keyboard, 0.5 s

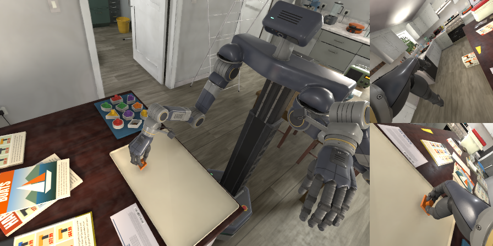R -104 769 572, 0 100 0, -61 0 -79, 10, tips 15 32 124, 24 57 125, 6 58 124, -10 40 65, -22 39 58. L 319 412 226, -22 91 -36, 47 42 78, 96, tips 15 12 123, 21 -106 124, 4 -106 125, -13 -107 122, -28 -104 102. Base. Camera 821, 8 67 74, 99 -12 0

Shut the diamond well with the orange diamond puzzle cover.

R> a34 r21 w116 e24 x10 thumb 1 5 -2 index -1 -3 -1 middle -1 -3 -2 ring 0 0 -4 little 1 0 -2
